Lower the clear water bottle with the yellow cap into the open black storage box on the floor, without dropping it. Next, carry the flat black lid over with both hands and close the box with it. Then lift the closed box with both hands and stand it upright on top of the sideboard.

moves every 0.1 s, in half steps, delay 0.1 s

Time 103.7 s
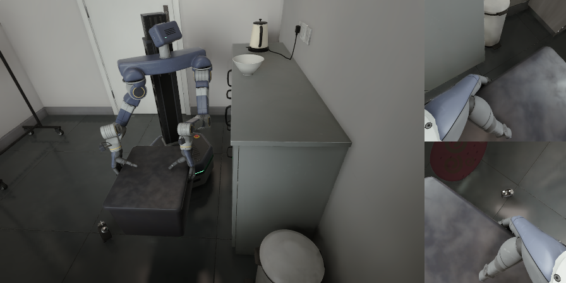C538 R379713467572565477431572489096t515488623i521606624m504607625r487607622l472604602e341699547 L445715463437570467422446533096t515511623i521391623m504391624r488393621l472396602e475695559

R546458503e513470501 L451454505e491460500
R546458503e513470501 L451454505t498496501e489460499
R546460503e515470502 L451456505e491460500
R546458503e513470501 L453454506e491460500
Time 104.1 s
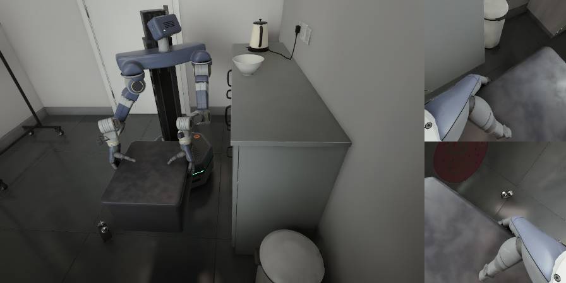C538 R379705467572565477431572489096t515488623i521606624m504607625r487607622l472604602e341690546 L445706463437570467422446533096t515511623i521391623m504391624r488393621l472396602e475687559

R546460503i500475505e513470501 L453456506r500513503e491460500
R545460505e513470501 L450456506e491460500
R545462505e514470503 L450458506t498497501e491460500
R546460503m501468501e514470503 L453456506e490460501
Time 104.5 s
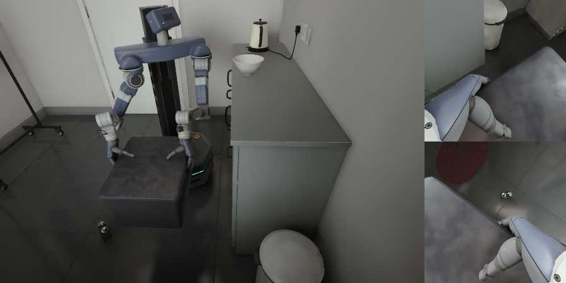C538 R379696467572565477431572489096t515488623i521606624m504607625r487607622l472604602e341681547 L445698463437570467422446533096t515510623i521391623m504391624r487393621l472396602e475678559

R546458503e513468501 L453454506t499497500e489458499
R546456503e513468501 L451452505r501513503e489458499
R545456505r500497501e513468501 L451454505i501517505e491458500
R545458505e515468502 L451456505t499496501e491458500
